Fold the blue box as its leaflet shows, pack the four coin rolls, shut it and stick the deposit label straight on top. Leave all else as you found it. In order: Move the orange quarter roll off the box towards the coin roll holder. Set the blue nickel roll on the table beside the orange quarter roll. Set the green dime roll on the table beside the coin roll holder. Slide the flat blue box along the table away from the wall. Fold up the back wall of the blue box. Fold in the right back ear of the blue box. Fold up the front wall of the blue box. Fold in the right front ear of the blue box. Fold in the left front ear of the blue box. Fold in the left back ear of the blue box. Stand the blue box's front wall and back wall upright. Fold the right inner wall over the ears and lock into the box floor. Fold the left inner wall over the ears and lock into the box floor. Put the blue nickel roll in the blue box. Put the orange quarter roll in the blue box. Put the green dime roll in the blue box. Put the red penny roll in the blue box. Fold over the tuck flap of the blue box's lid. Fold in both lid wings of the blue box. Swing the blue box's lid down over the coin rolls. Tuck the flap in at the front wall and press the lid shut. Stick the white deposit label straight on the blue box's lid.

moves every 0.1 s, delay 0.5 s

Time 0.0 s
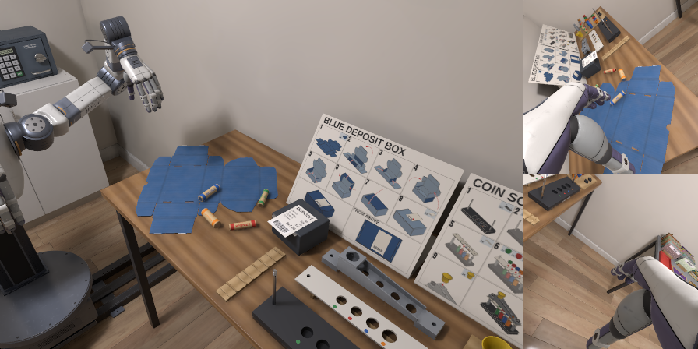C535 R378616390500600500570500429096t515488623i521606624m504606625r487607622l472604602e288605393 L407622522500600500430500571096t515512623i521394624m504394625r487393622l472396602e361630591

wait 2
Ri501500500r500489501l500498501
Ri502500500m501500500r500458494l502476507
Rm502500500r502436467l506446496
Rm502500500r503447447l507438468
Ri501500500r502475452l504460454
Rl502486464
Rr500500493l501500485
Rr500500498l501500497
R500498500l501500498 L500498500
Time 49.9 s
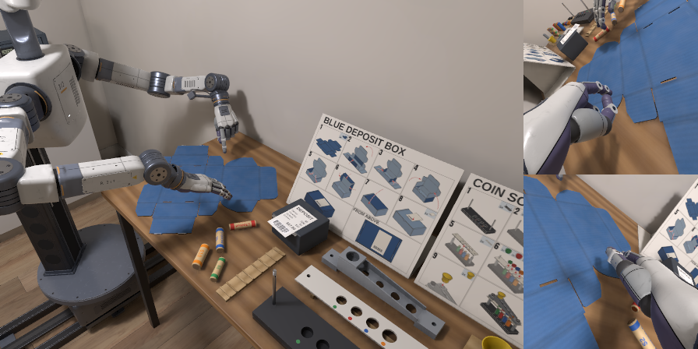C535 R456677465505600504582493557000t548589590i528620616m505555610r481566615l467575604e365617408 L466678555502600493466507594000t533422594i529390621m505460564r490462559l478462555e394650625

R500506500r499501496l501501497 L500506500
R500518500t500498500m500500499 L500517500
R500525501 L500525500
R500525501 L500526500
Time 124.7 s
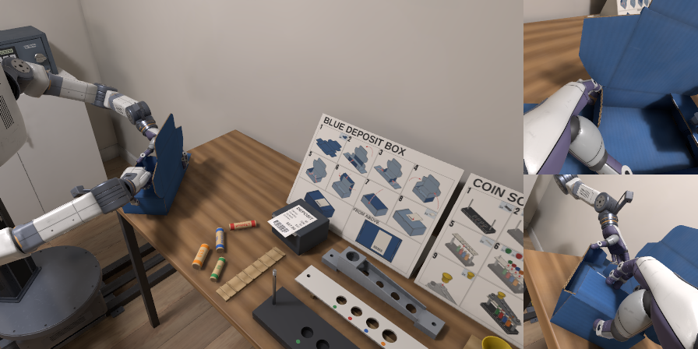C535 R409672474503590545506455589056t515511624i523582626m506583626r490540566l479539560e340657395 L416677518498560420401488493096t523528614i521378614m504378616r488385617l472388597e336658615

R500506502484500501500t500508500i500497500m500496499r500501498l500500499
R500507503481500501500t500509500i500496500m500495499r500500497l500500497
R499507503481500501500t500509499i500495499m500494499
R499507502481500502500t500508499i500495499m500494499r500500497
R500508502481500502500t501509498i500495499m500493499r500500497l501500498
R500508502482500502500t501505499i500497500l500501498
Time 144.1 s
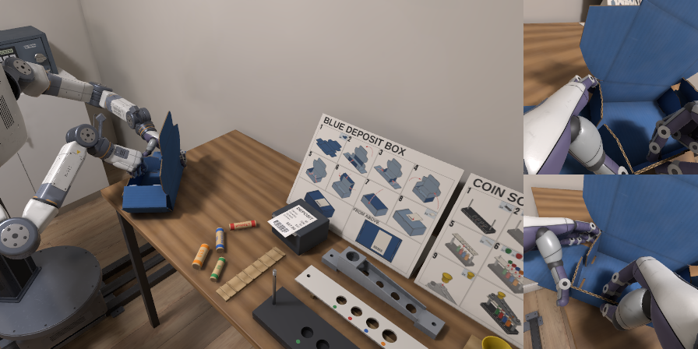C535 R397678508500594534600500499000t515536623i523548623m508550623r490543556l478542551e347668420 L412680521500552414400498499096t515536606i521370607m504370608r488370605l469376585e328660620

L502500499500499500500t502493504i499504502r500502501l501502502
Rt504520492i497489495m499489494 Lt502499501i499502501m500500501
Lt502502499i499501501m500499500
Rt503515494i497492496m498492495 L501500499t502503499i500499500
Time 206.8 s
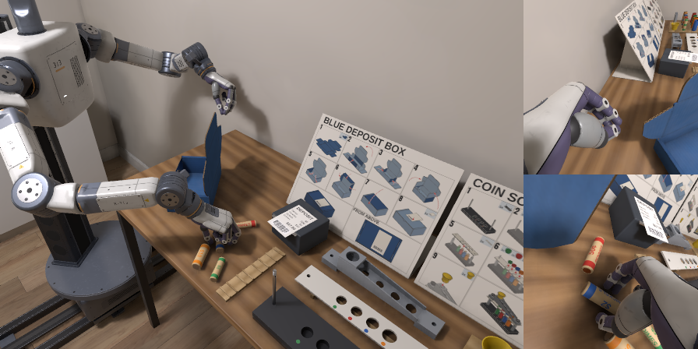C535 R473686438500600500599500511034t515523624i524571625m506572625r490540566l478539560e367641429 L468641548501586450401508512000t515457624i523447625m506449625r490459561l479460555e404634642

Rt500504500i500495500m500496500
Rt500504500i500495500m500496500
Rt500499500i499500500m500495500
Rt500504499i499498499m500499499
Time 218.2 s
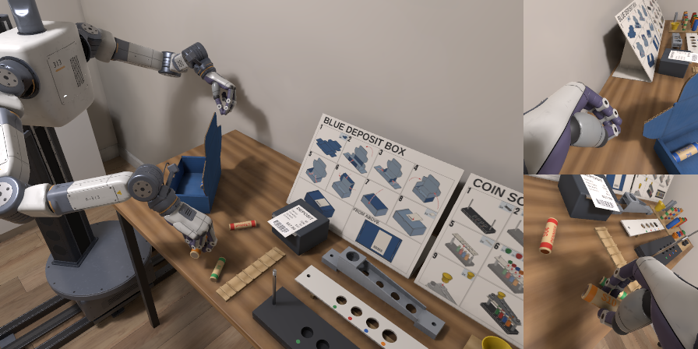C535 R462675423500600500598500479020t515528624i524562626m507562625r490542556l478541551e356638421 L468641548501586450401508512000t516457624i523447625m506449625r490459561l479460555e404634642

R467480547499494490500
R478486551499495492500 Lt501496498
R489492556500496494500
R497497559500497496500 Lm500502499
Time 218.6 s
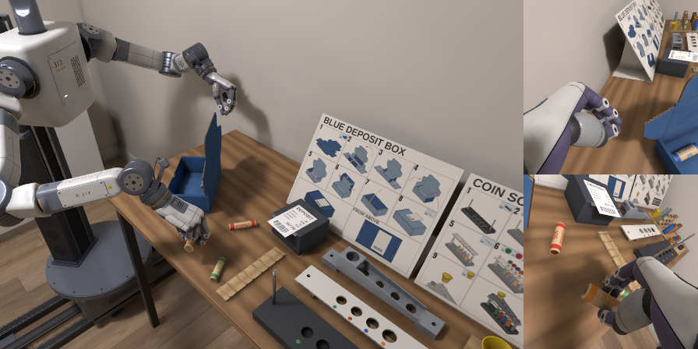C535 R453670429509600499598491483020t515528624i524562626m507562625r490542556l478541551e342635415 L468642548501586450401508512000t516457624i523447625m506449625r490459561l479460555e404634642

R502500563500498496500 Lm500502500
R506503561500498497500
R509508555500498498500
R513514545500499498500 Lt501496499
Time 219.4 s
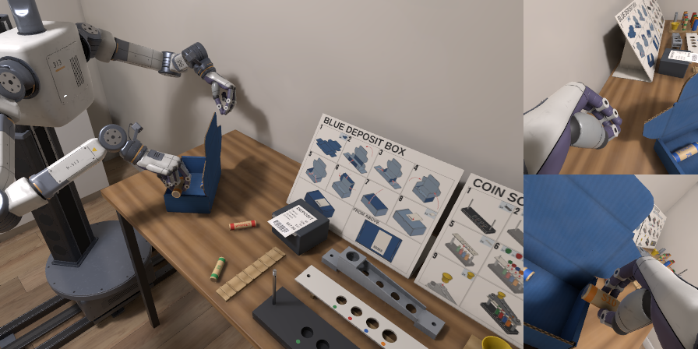C535 R443663476528596498596472494020t515528624i524562626m507562625r490542556l478541551e347649425 L468642548501586450401508512000t516457624i523447625m506450625r490459561l479460555e404634642

R503530503
R501526501
R500517500
hold
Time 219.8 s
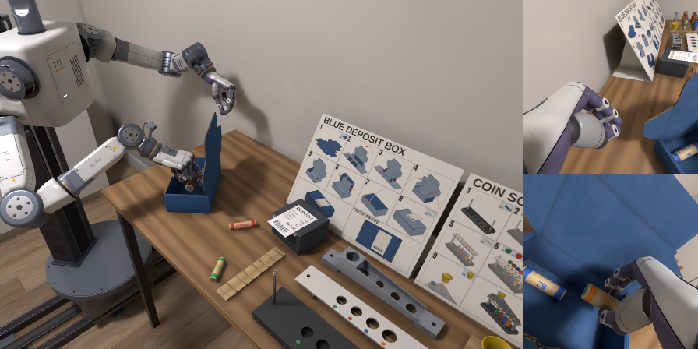C535 R450672485529596498596471494020t515528624i524562626m507562625r490542556l478541551e352656435 L468641548501586450401508512000t516457624i523447625m507450625r490459561l479460555e404634642

hold
hold
hold
Rt503519495m499492497r499501500l500501500
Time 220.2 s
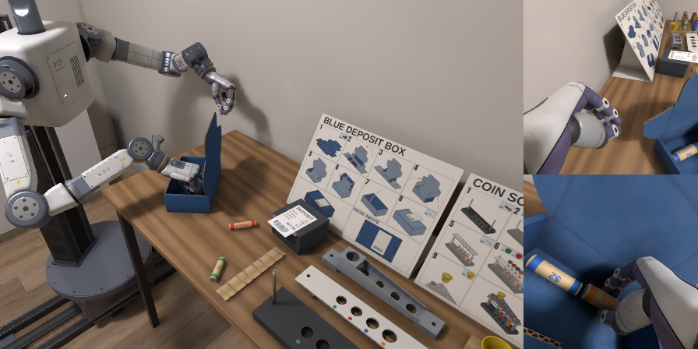C535 R451684487529596499596471494020t515528624i524562626m507562625r490542556l478541551e349660437 L468641548501586450401508512000t516457624i523447625m507450625r490459561l479460555e404634642

R500502500t501509498i499495499m499496499
Rt500499500i500501500m501500500r500499500l500499500
Rt500497500i500502500m500502500r501499500l500499500
Rt500495500i500504499m500504499
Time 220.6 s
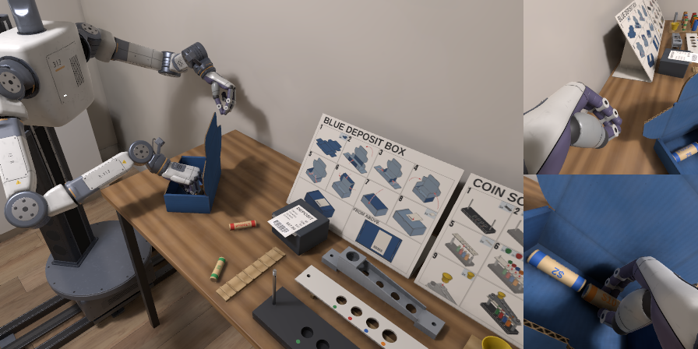C535 R451684487529596499596471494019t515528624i524562626m507562625r490542556l478541551e349660437 L468641548501586450401508512000t516457624i523447625m507450625r490459561l479460555e404634642

Rt500493500i500508499m500506499r500499502l501500502
Rt500492500i500508499m500506499r500499504l501499503
Rt500491501i500504500m500504500
Rt500490501m499504500r500499506l500499505
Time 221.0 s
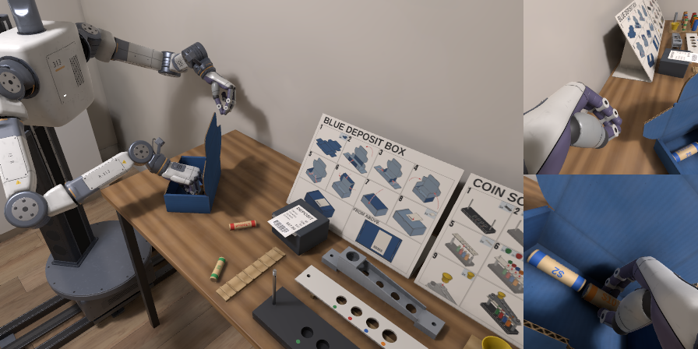C535 R451684487529596499596471494021t515528624i524564626m507564626r490542556l478541551e349660437 L468641548501586450401508512000t516457624i523447625m507450625r490459561l479460555e404634642

R500490500t500490502m499503501
R499473499t500499501m500501500r499500505l500500505
R493458494t500509499i499497499m500496499r499500501l501500501
R484453489t501518497i499494499m500493498r500501498l501501498e502481480
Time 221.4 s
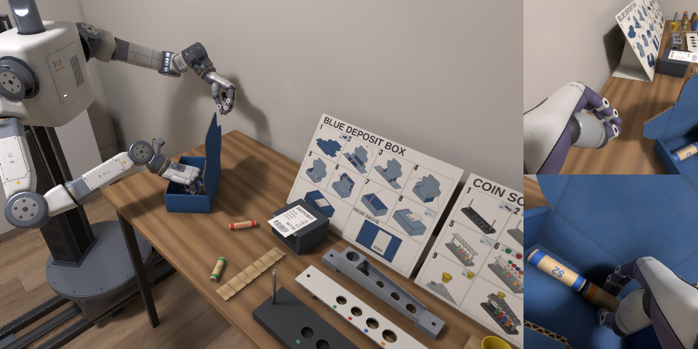C535 R451684487529596499595471494030t515526623i524572625m507569625r491541559l479540554e349660437 L468641548501586450401508512000t516457624i523447625m507450625r490459561l479460555e404634642

R480460477t501518496i499493498m500492498r500500497
R481471463500501501500t500495501i500502501m500503501r500500502l500500502
R486483450500501503500r500499503l500500502
R490492443500502504500r500500502
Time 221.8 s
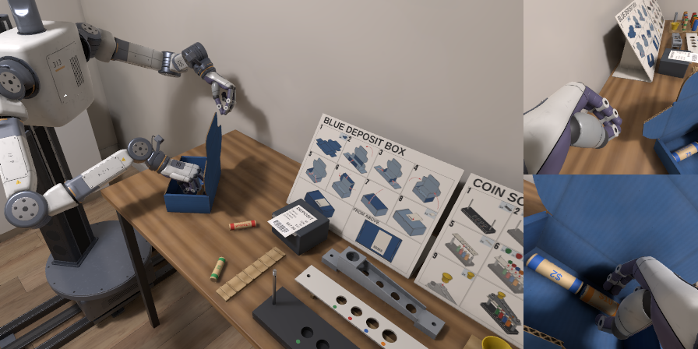C535 R451678486529596499595471494036t515520624i524571625m506571625r490540565l478539559e351657435 L468642548501586450401508512000t516457624i523447625m507450625r490459561l479460555e404634642

R496497439501503504500r500500501l500499501
R500500440501503504500l500499501
R507501441501503504500t500497500i500503500m500503500
R514504443501504505500
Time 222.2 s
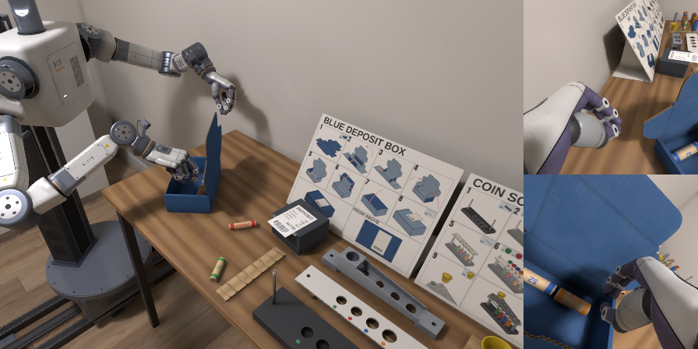C535 R443663475528596498596472493020t516532623i523567625m506566624r490540564l479540558e345647423 L468641548501586449401508512000t516457624i523447625m507450625r490459561l479460555e404634642

R523507447501505506500
R529510451501505507500
R536513453501505508500
R541514455501506509500
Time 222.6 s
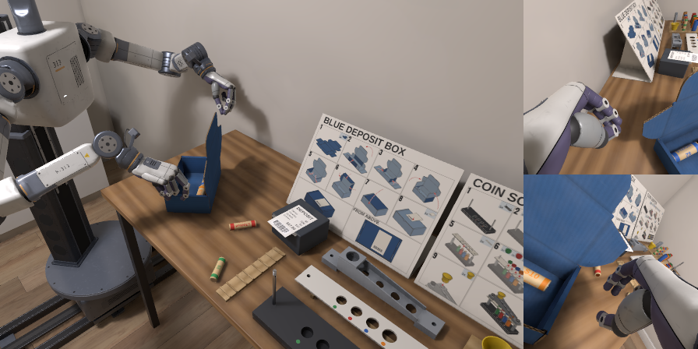C535 R442662451523597498597477489033t515523624i523570626m506570625r490540566l479539559e335635413 L468641548501586449401508512000t516457624i523447625m507450625r490459561l479460555e404634642

R544515456501506509500
R544515456500506508500
R534511467500505506500
R516505485
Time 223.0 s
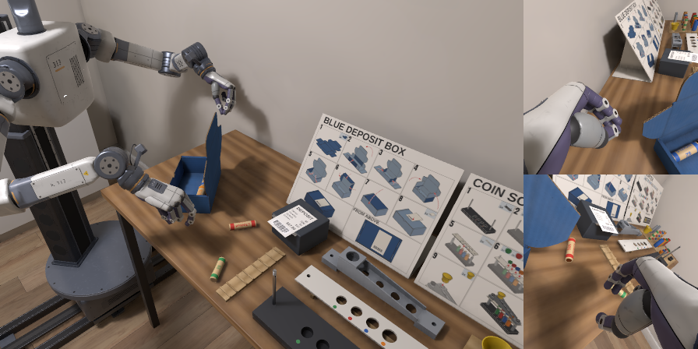C535 R453666426512599499598488482038t515521624i523573626m506573625r490540566l478539560e343634414 L468641548501586450401508512000t516457624i523447625m507450625r490459561l479460555e404634642

hold
R499500500
hold
R502503503
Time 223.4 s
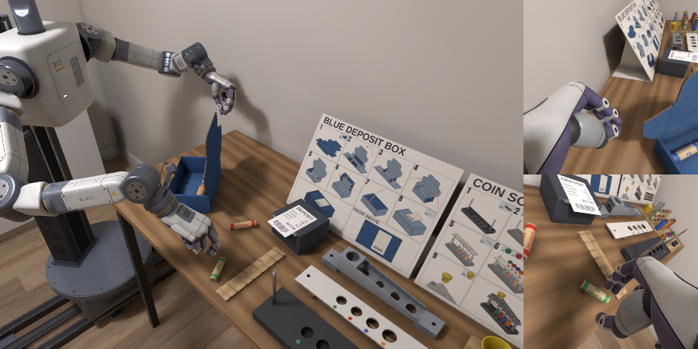C535 R468671411501600501597499475038t515521624i523573626m506573625r490540566l478539560e364634423 L468641548501586450401508512000t516457624i523447625m507450625r490459561l479460555e404634642

R508510512
R512518519
R512523519
R508525513
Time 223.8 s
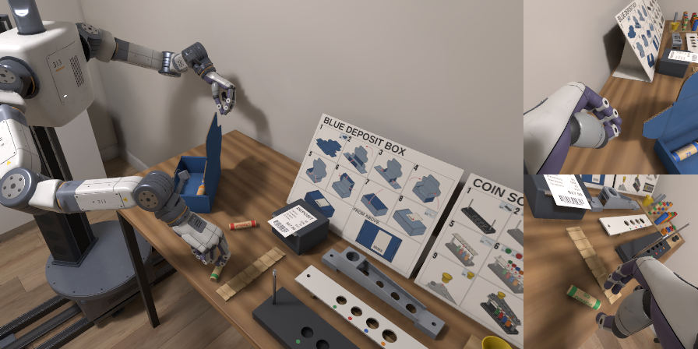C535 R470671409500600501596500473038t515521624i523573626m506573625r490540566l478539560e366633424 L468641548501586450401508512000t516457624i523447625m507450625r490459561l479460555e404634642

R504525507
R501523502
R500514500
hold
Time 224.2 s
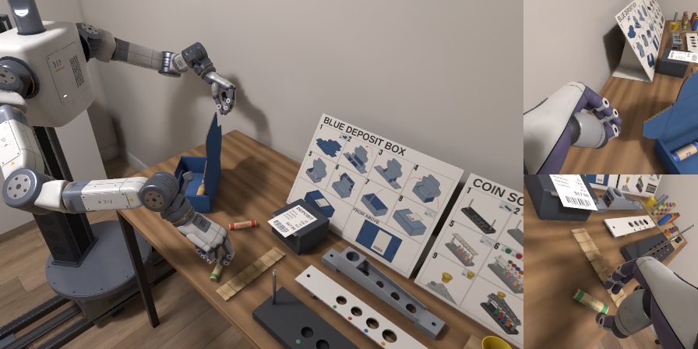C535 R473676414500600500596500473038t515521624i523573626m506573625r490540566l478539560e369636427 L468641548501586450401508512000t516457624i523447625m507450625r490459561l479460555e404634642

hold
Rt500505500i500494500m500496500
Lm499502499
Rt500505500i500494500m500496500
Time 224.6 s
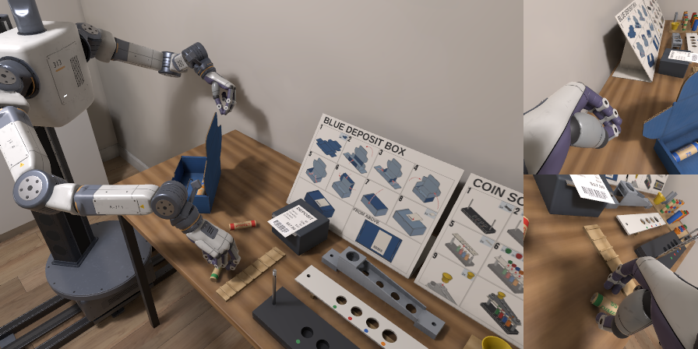C535 R475686416500600500596500473038t515521624i523573626m506573625r490540566l478539560e369639430 L468641548501586450401508512000t516457624i523447625m507450625r490459561l479460555e404634642

Rt500504500i500494500m500496500
Rt500504500i500494500m500496500 Lm500502499
Ri500494499m500496500
Rt500504500i500494499m500496500
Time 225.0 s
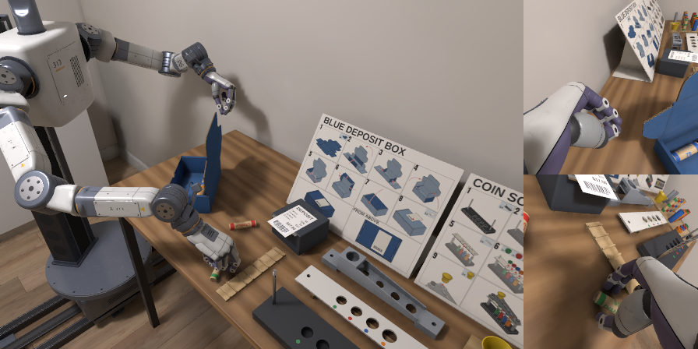C535 R475686417500600500596500473031t515524624i523569626m506570625r490540566l478539560e369639430 L468641548501586450401508512000t516457624i523447625m507450625r490459561l479460555e404634642

Rt500504500i500494500m500496500
Rt500504500i501500500m500496500
Rt500499500i500501500m500496500
Rm500495500
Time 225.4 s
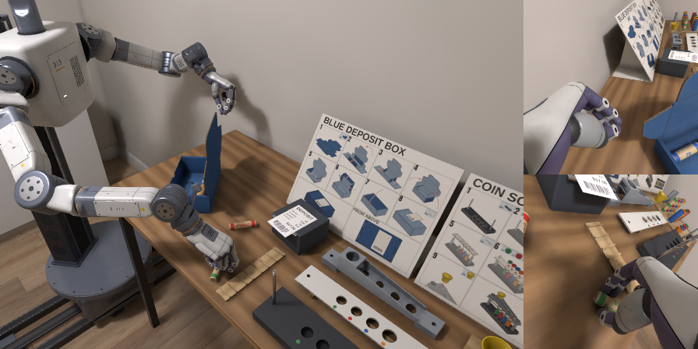C535 R475686416500600500596500473021t515528624i523562626m506566625r490540566l478539560e369639430 L468641548501586450401508512000t516457624i523447625m506450625r490459561l479460555e404634642

Rt500505499i499496499m500499499
Rt501515496i499492498m500497498r500500498l501501498
Rt502522493i498489497m500494497r500500497
R500498500t502522493m500492497l501500497
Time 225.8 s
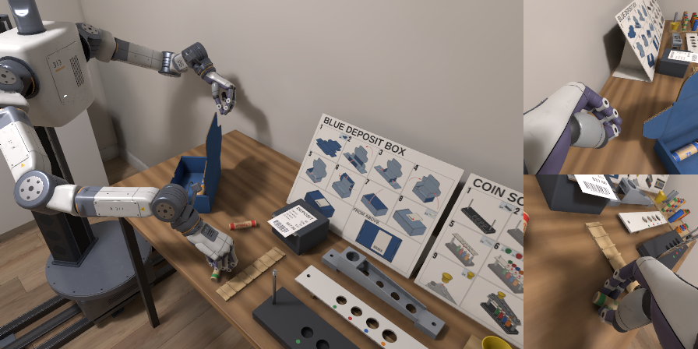C535 R475686416500600500596500473017t515529625i524561626m506561625r490540566l478539560e369639430 L468641548501586450401508512000t516457624i523447625m506450625r490459561l479460555e404634642

R500489500t502520493i498489496m499491496r500500497l500500497
R500479500t502519494r500500497
R500473500l500500498
R500475500r500500497l501501498e501489493
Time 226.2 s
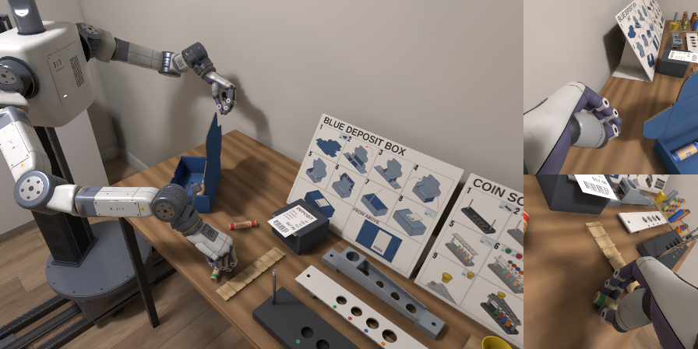C535 R475686416500600500596500473014t515531624i524559625m506561625r490540564l479540558e369639430 L468641548501586450401508512000t516457624i523447625m506450625r490459561l479460555e404634642

R500485500
Rr500501497l500501498
R500500500
Rl500500498
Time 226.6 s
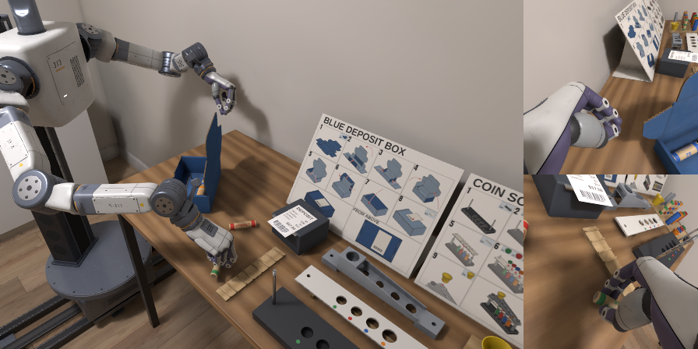C535 R475678417500600500596500473013t515532624i523559625m506561625r490540561l479540555e369637429 L468641548501586450401508512000t516457624i523447625m506450625r490459561l479460555e404634642

hold
R487494510500498502500r499501499l500501498
R467485524500495504500
R452478534501494506500
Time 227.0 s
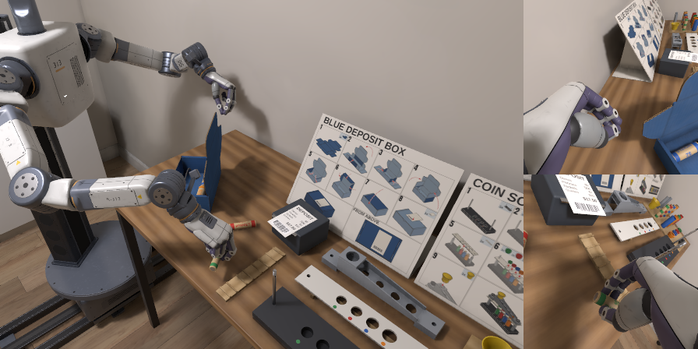C535 R475676416500600500596500473013t515532624i523559625m506561625r490541558l479541553e369635427 L468641548501586450401508512000t516457624i523447625m506450625r490459561l479460555e404634642

R447476538501493506500t503519493r500501499
R451479541501493506500
R457482544502494506500
R466485548502495506500
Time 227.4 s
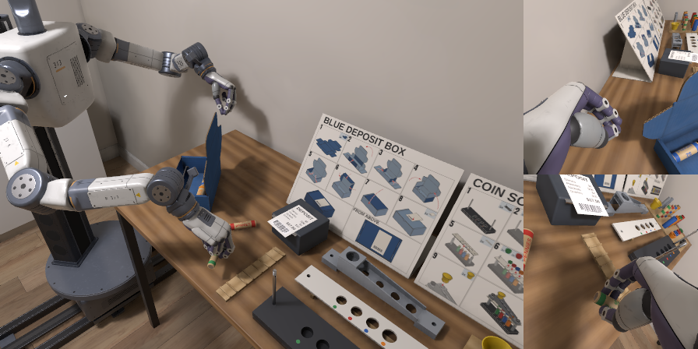C535 R470674421497600500597502476013t514532624i523559625m506561625r490541557l478541551e365636424 L468642548501586450401508512000t516457624i523447625m506450625r490459561l479460555e404634642

R474489553501495506500
R483493559501496505500
R492496563501497504500
R499499566501497503500
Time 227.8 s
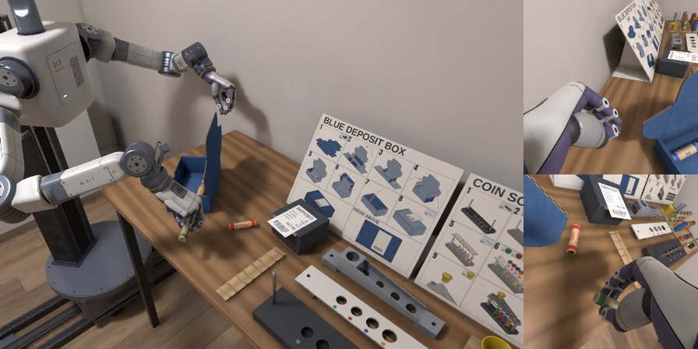C535 R450665437490600501598510485013t515532624i523559625m506561625r490542556l478542551e353634418 L468641548501586450401508512000t516457624i523447625m506450625r490459561l479460555e404634642

R503501569501497502500e536512529
R504504567500498502500
R504507562500499502500
R504511557
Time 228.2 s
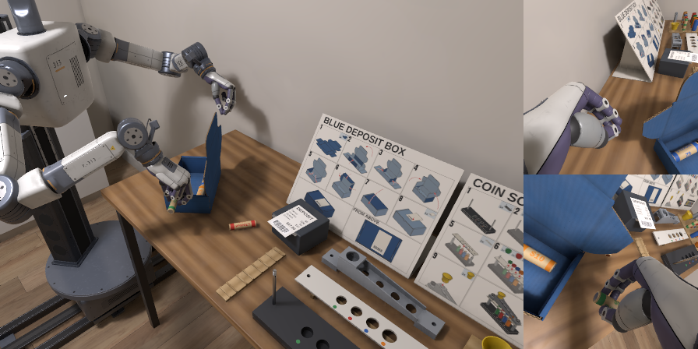C535 R441662460484599501598516491013t515532624i523559625m506561625r490542556l478542551e357637421 L468641548501586450401508512000t516457624i523447625m506450625r490459561l479460555e404634642

R503515551501499501500
R503519546
R503522540
R502525533
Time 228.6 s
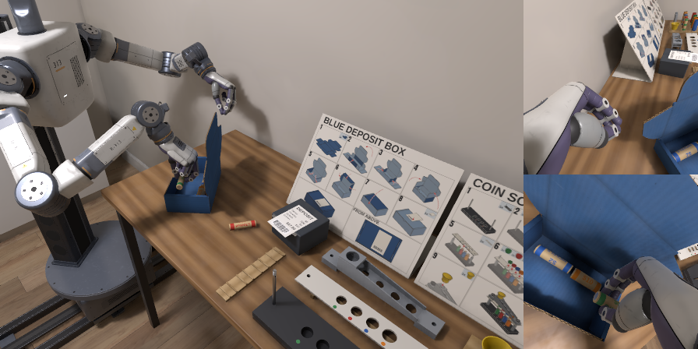C535 R443664490481598501598519494013t515532624i523559625m506561625r490542556l478542551e372642434 L468641548501586450401508512000t516457624i523447625m506450625r490459561l479460555e404634642

R502527522500500499500
R501530512
R500530504
R499523501
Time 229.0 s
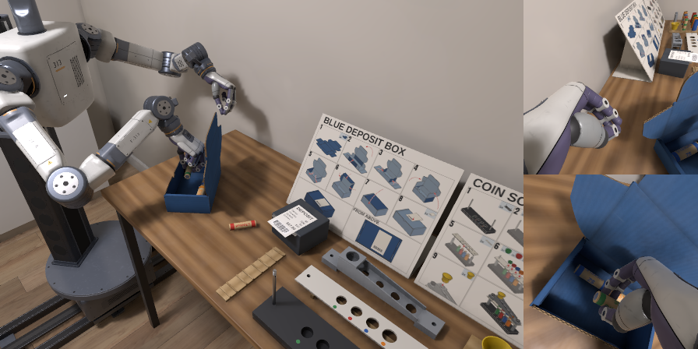C535 R444672508480598501598520495013t515532624i523559625m506561625r490542556l478542551e379648447 L468641548501586450401508512000t516457624i523447625m506450625r490459561l479460555e404634642

R500511500
hold
hold
hold
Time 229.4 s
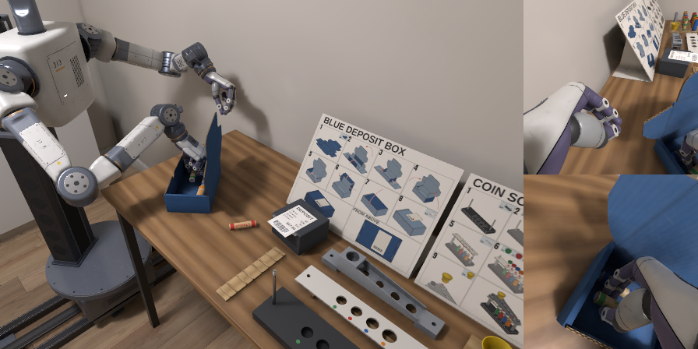C535 R444683513481598501598519495013t515532624i523559625m506561625r490542556l478542551e377652452 L468641548501586450401508512000t516457624i523447625m506450625r490459561l479460555e404634642

hold
hold
hold
hold
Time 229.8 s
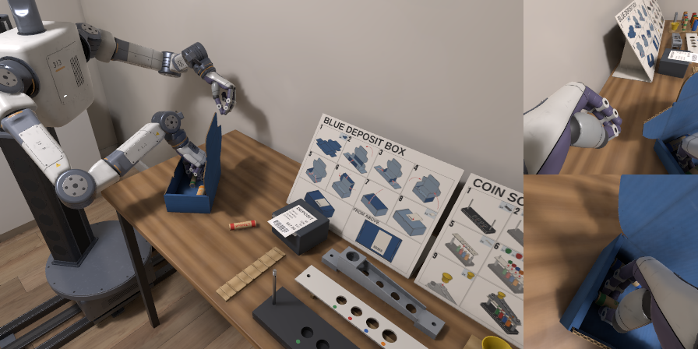C535 R444685513481598501598519495013t515531624i523559625m506560625r490542556l478542551e376653452 L468641548501586450401508512000t516457624i523447625m506450625r490459561l479460555e404634642

hold
hold
Rt502514496i499492497m500495498r500501500
Rt500504499i500498499m500498499r500501500
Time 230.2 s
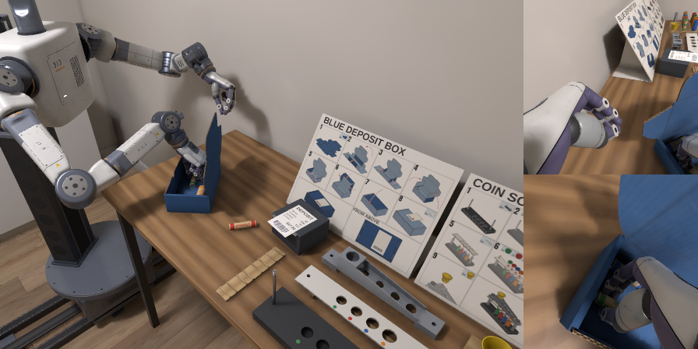C535 R444685513481598502598519495013t515531624i523559625m506560625r490542556l478542551e376653452 L468641548501586450401508512000t516457624i523447625m506450625r490459561l479460555e404634642

Rt500499500i500501500m500501500r500499500
Rt500497500i500504500m500503500r500499500
Rt500496500i500505500m500505500
Ri500505500
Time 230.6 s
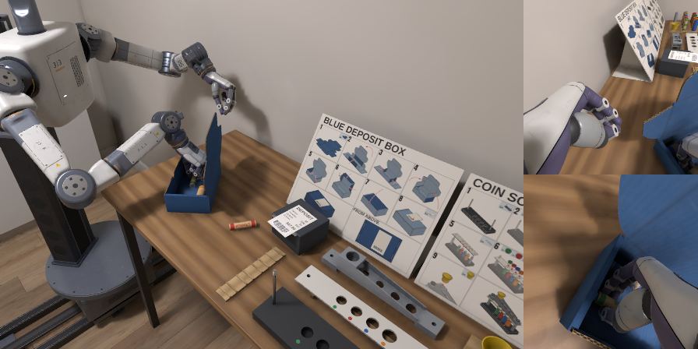C535 R444685513481598502598519495013t515531624i523559625m506560625r490542556l478542551e376653452 L468641548501586450401508512000t516457624i523447625m506450625r490459561l479460555e404634642

R500501500t500498500m500504500
Rm500503500
R500497499i500502501m500501500
R500481498i500503501e507491497
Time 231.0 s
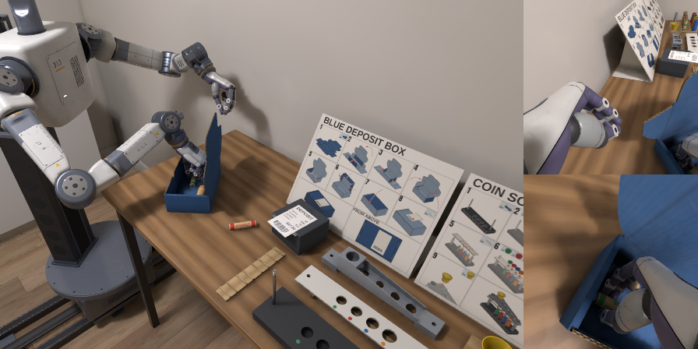C535 R444685513481598501598519495019t515528624i524562625m506563625r490542556l478542551e376653452 L468641548501586450401508512000t516457624i523447625m506450625r490459561l479460555e404634642

R500463495i500503500r500499502l500499501e512484494
R499454484r500497503l501498505
R497456471r500499506l500499504
R495465456l501498504
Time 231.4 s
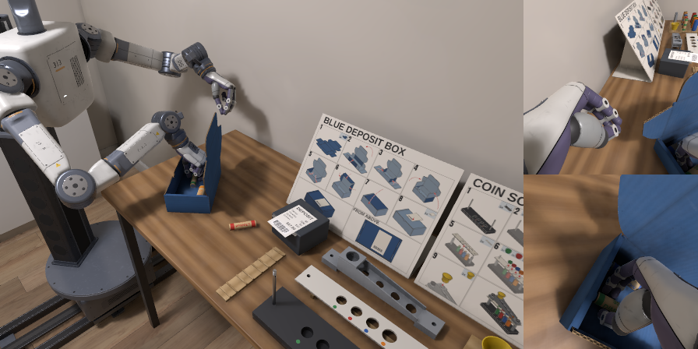C535 R444685513481598501598519495025t514526624i524564625m506567625r490542556l478542551e376653452 L468641548501586450401508512000t516457624i523447625m506450625r490459561l479460555e404634642

R492474447501499500500m500501500r500500503l500499504
R489485439503498499500r500500502l501499504
R486493436503498499500r500500502
R485496434503498499500r500500502
